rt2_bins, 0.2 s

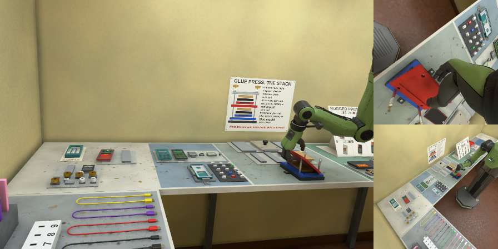R 301 -306 94, -51 -49 -70, 74 16 -65, 57, tips 15 11 124, 23 83 126, 6 83 125, -10 40 66. Base. Camera 825 894 478, -2 -97 -23, -100 0 7

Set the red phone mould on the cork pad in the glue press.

0 128 128 128 128 128 128 130 128 128 128 128 128 128 128 128 128 128 128 128 128 128 128
